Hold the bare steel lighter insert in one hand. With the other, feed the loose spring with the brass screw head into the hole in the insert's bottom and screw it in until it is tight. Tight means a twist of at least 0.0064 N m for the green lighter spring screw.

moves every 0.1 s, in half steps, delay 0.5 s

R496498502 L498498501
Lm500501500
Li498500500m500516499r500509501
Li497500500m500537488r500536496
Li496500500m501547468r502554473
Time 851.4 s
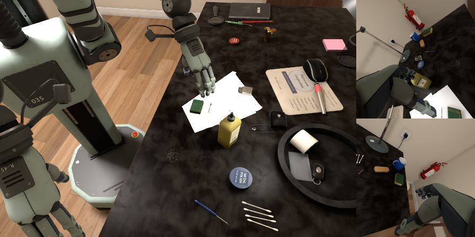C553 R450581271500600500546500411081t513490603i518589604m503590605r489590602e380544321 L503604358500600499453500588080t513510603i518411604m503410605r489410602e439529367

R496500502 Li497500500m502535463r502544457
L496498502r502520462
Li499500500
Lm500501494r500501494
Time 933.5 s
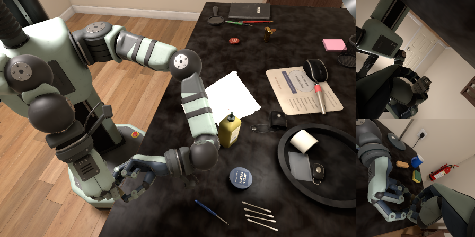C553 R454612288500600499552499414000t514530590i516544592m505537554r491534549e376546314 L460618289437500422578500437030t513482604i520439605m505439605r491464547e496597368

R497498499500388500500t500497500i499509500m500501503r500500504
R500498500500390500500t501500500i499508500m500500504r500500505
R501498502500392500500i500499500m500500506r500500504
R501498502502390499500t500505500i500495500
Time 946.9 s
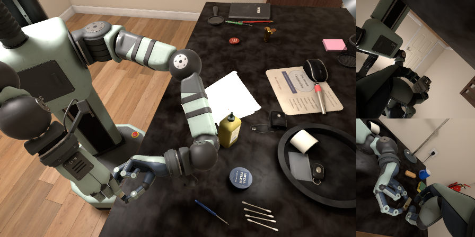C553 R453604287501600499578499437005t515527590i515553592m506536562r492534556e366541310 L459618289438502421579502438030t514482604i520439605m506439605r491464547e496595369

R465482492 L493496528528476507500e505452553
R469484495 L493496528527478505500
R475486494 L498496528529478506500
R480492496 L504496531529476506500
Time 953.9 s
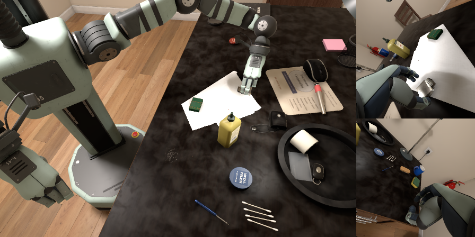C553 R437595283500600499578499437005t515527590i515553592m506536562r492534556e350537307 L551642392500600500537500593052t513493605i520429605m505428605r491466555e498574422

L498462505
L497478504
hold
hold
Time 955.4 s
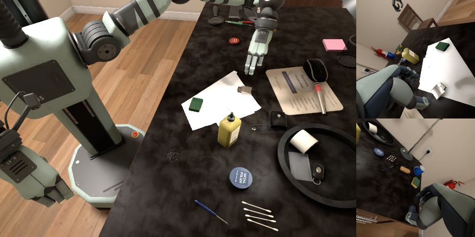C553 R437595283501600499578499437005t515527590i515553592m506536562r492534556e350537307 L552624394500600500537500593052t513493605i520428605m505428605r491466555e495569425

done
